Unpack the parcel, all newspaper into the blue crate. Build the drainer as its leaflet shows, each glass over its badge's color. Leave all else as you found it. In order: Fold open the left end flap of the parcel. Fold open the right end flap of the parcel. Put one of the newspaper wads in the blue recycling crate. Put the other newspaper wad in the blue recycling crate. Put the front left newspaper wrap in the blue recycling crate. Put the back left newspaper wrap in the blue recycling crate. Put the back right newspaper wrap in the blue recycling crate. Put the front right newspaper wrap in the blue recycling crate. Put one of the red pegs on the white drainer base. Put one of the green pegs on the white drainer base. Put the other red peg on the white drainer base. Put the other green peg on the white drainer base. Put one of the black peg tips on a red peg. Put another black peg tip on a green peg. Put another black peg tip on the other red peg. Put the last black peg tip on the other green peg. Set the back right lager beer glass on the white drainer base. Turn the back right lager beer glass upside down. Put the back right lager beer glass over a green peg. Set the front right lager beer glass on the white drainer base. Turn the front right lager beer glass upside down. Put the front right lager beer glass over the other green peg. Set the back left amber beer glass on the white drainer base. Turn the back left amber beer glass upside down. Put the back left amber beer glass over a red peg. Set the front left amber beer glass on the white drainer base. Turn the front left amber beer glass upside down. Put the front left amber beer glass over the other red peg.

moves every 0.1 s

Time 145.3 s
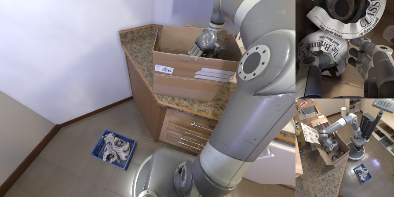C553 R573598389499600500401499486020t500478675i530521678m500521678r470521678e557530291

Ri500499500
R501500500r500499500
Ri500499500m500499500
R501500500
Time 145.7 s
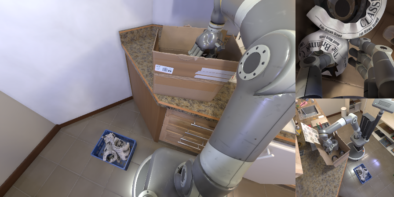C553 R574598389499600500401499486019t500478675i530520678m500520678r470520678e557530291

R501499500t500502500i500499500
hold
R501500500
R501500500t500502499i500499500m500499500r500499500
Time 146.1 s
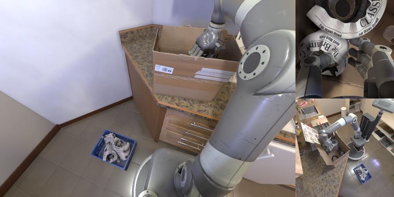C553 R574598389499600500401499486017t500479676i530519678m500520678r470520678e558530291

R501500500
R501499500
R500493499
R500487499
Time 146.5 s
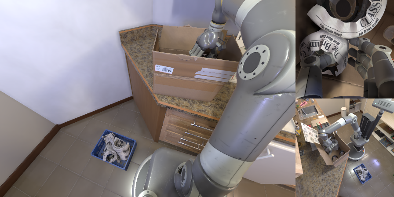C553 R575597389499600500401499486016t500480675i530518678m500519677r470519678e558530291

R500484500
R500486500
R500492500
hold
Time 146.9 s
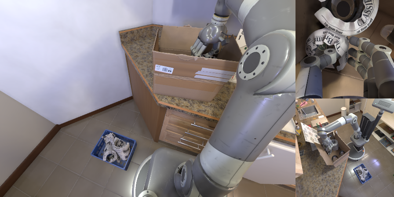C553 R575591389499600500401499486015t500480675i530518678m500519677r470519677e558530292

hold
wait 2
Rt500506498i500497499m500497499r500497499
Rt500512496i500493498m500493498r500493498
Rt500517493i500491497m500491497r500491497
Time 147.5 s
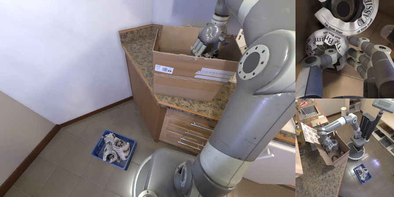C553 R575591389499600500401499486008t500484673i530516677m500516677r470516677e558530292

Rt500514494i500492497m500492497r500492497
R500493500t500510496i500494498m500493498r500494498
R500483500i500496499r500496499
R500474500501500499500t500508497r500497500
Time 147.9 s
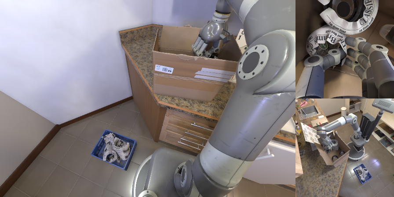C553 R575588389499600500401499486000t500492671i530508674m500514676r470508674e558531292

R500468500503500499500i500498500m500491498
R499462499505500499500t500508497i500498500r500498500
R500458498506500499500t500509496i500498500r500498500
R498456498506500499500i500498500m500490497r500498500
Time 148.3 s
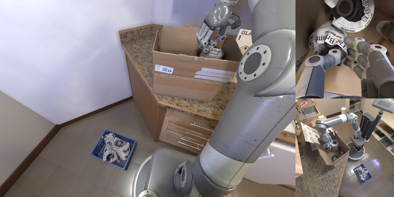C553 R574571389501600507401502486000t500493672i530506674m500514677r470506674e557530290

R495455498507500499500t500510496i500498500m500489497r500498500
R491454496509500499500i500498500r500498500
R487454494511500499500r500498500
R484453492513500499500t500511495i500498500m500487496r500498500
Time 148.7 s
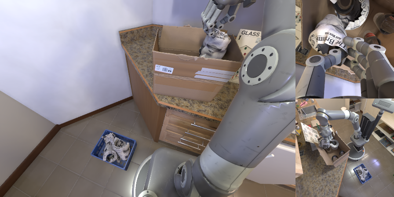C553 R571551387503598521401506486000t500493672i530504674m500515678r470504675e555528286

R482453492514500499500
R481452491514500500500i500498500r500498500
R481453491513500500500t500512494i500498499r500497499
R481453491513500499500i500498499m500486495
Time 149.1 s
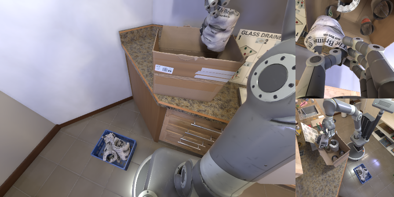C553 R563530384504591540401509488000t500494672i530503675m500515678r470503675e551524276

R480453492513499499500i500498499
R485465494510499500500
R495486498
R500498501501500500500
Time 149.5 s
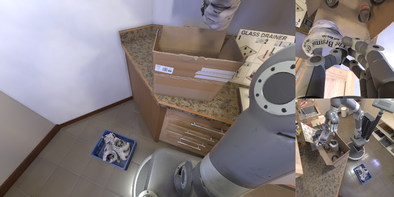C553 R557515381504585553401511489000t500494672i530502674m500515678r470502674e550523273

hold
R500500499
hold
hold
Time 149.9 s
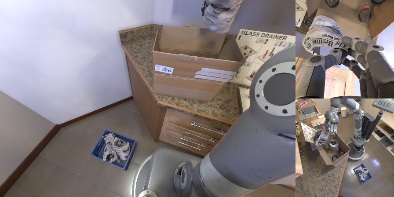C553 R557515381504585553401511489000t500494672i530502674m500515678r470502674e549523272

hold
hold
hold
hold
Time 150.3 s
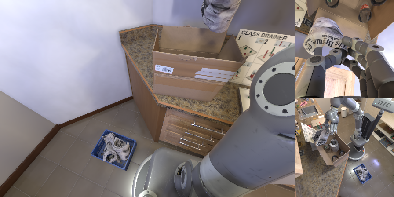C553 R557515381504585553401511489000t500494672i530502674m500515678r470502674e549523272

hold
hold
hold
hold
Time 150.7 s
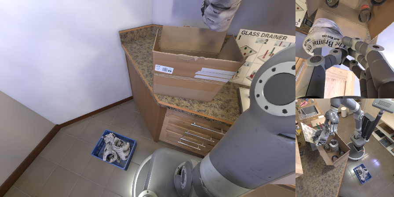C553 R557515381504585553401511489000t500494672i530502674m500515678r470502674e549523272

hold
hold
hold
hold
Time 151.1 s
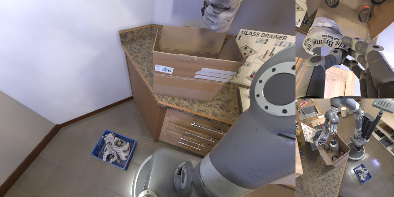C553 R557515381504585553401511489000t500494672i530502674m500515678r470502674e549523272

hold
hold
hold
hold
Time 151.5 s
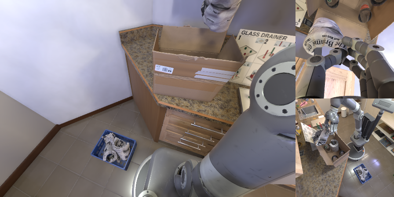C553 R557515381504585553401511489000t500494672i530502674m500515678r470502674e549523272

hold
hold
hold
R474496495501504506500
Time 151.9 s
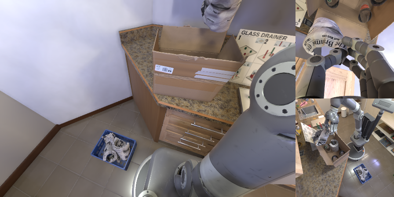C553 R557515381504585553401511489000t500494672i530502674m500515678r470502674e549523272

R448493489501508512500
R437493486499510514500
R439496487497511515500
R441499489495512516500m500485495
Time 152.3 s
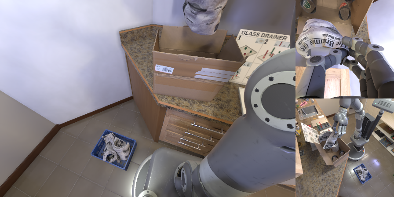C553 R532513376495585552400491504000t500494672i530501674m500515678r470502674e546523270

R439500487495513516500
R440503487495513516500
R443506486495512516500
R446512486496512516500
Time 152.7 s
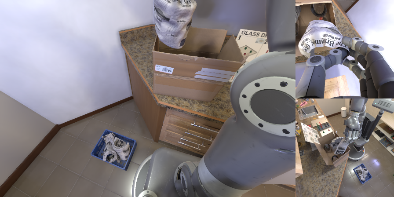C553 R505514370484587547408469525000t500494672i530501674m500515679r470502674e542523271

R447517485496512515500
R450522483494513512500
R453527484491514508500
R454531484490515506500
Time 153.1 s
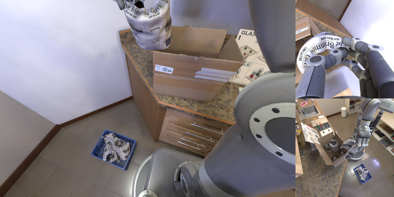C553 R483524363479588543422458547000t500494672i530501674m500515679r470502674e540522267

R456535483490515505500
R459540481491515505500
R460543481491515505500i500499500
R461544481490515505500
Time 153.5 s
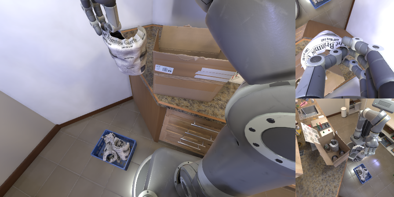C553 R464541355482592534439462569000t500495672i530501674m500515679r470502674e537523267

R461545482490515506500
R463545482490515506500
R464546482491515505500
R466547485491515505500
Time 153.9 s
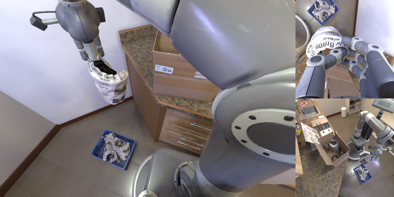C553 R447562346482595525460470587000t500495672i530501674m500516679r470502674e534524270

R468549486490515506500
R472551488491515505500
R474552489492516504500
R476553491494516504500t500511495r500499500
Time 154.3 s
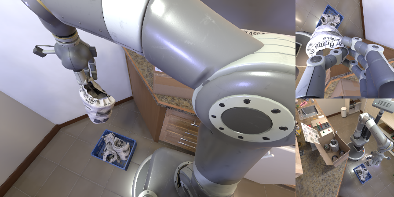C553 R434585340481597516484481597000t500495672i530501674m500516679r470502674e529526275

R479555493496516503500
R482557495497517502500
R484559497497517502500m500483494r500498499
R487560499496517502500t500511494i500499500
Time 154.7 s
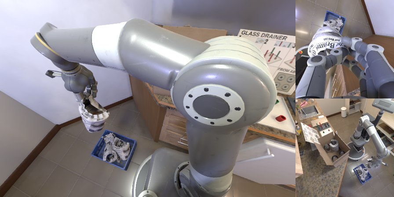C553 R425611337483597515510487599000t500496672i530501674m500516679r470501674e523528281

R489561499496517502500
R489561500497516502500
R488561500497516502500i500499500
R488561500497517503500
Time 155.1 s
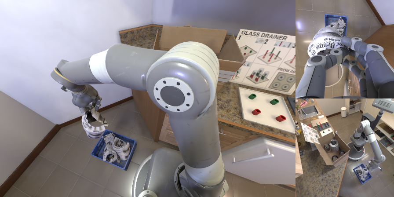C553 R419638337484598513534493594000t500496672i530500674m500516680r470501674e514534289

R489562500497517502500
R489562500497517502500
R489562501497517502500e473525519
R490562501497517502500
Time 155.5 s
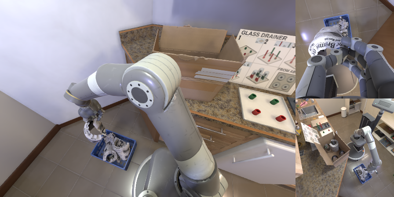C553 R414666336486598511558499582000t500496672i530500674m500516680r470501674e501545296

R490562502497517502500
R490562501497517502500
R491561502497517503500
R493562503497516503500r500499500
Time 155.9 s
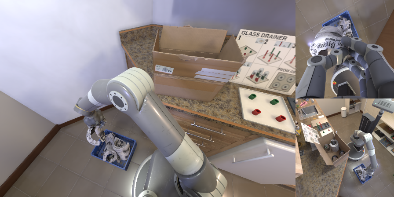C553 R410693336486599509577505564000t500496672i530500674m500516680r470501674e488559302

R493562504498517503500
R493562504499517503500
R494562504499517503500
R495563505499517503500
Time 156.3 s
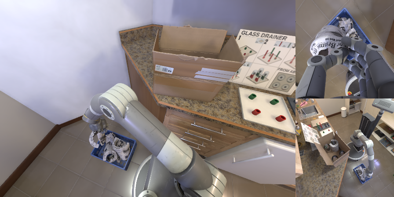C553 R407721336485599509590510542000t500496672i530500674m500516680r470500674e475578304

R496563505499516503500e481550506
R496562505499516503500
R496562506499517504500
R495562505499517504500
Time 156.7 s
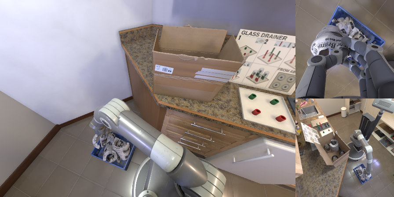C553 R404749338484598509598514517000t500496672i530500674m500516680r470500674e467601306

R496558505499516503500
R498535504499510502500
R500511503
hold
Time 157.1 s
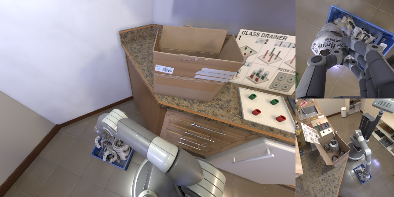C553 R403765339483598510599517501000t500496672i530500674m500516680r470500674e465617305

hold
hold
R500499501
hold
